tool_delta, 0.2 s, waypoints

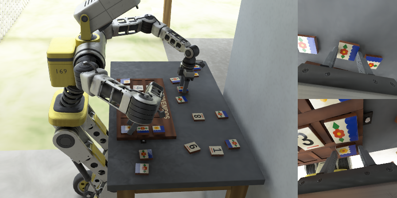R -47 881 1115, -47 88 -4, 8 0 -100, 58. L 215 891 1480, -12 99 -2, 18 0 -98, 50. Base. Camera 1740, 2 55 84, 100 -4 0

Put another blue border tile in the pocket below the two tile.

R493510484500501501500 L482505478501500509491 B500500500
